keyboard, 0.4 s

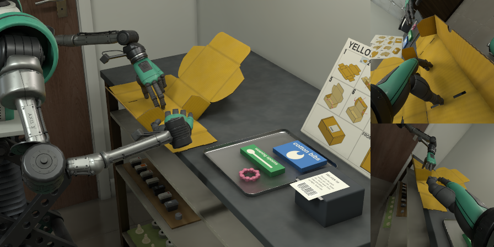R -61 819 1499, 0 89 45, -4 -45 89, 39, tips 54 89 71, 26 138 103, 4 147 108, -17 140 103, -37 120 90. L -134 844 1836, 20 98 9, -47 2 88, 94, tips 15 7 124, 24 -103 125, 6 -100 125, -10 -40 66, -22 -39 60. Base. Camera 1679, -2 45 89, 100 3 0

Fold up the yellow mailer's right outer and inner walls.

R> a65 f75 s34 i11 e17 l1 x1 L> x15 index 1 2 1
